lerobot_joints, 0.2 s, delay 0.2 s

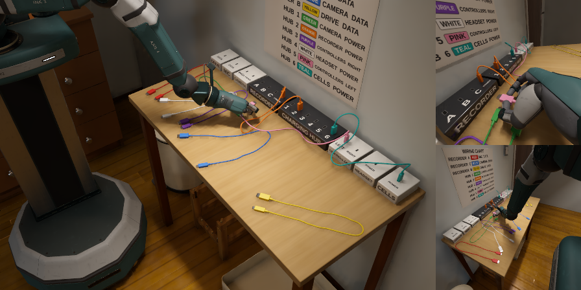R joints -57 77 80 -37 65, 414 620 30, -15 77 -62, 98 19 0, 5, tips 18 33 106, 18 60 109, 6 45 63. Torso joints 699. Base. Camera 1311 -33 897, -63 37 -68, 54 84 -5
{"j1.pos": -57.3, "j2.pos": 77.1, "j3.pos": 80.2, "j4.pos": -37.5, "j5.pos": 64.8, "grip.pos": 5, "thumb_x.pos": 17.5, "thumb_y.pos": 32.5, "thumb_z.pos": 106.3, "index_x.pos": 17.9, "index_y.pos": 60.4, "index_z.pos": 108.8, "middle_x.pos": 6.1, "middle_y.pos": 45.1, "middle_z.pos": 62.6, "t1.pos": 698.6, "forward.pos": 0.0, "left.pos": 0.0, "turn_left.pos": 0.0}

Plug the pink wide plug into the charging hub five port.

{"j1.pos": -60.2, "j2.pos": 72.4, "j3.pos": 89.3, "j4.pos": -41.9, "j5.pos": 65.0, "grip.pos": 0, "thumb_x.pos": 18.5, "thumb_y.pos": 39.6, "thumb_z.pos": 103.2, "index_x.pos": 20.1, "index_y.pos": 51.4, "index_z.pos": 103.7, "middle_x.pos": 6.2, "middle_y.pos": 45.1, "middle_z.pos": 62.5, "t1.pos": 698.6, "forward.pos": -0.1, "left.pos": 0.0, "turn_left.pos": 0.0}
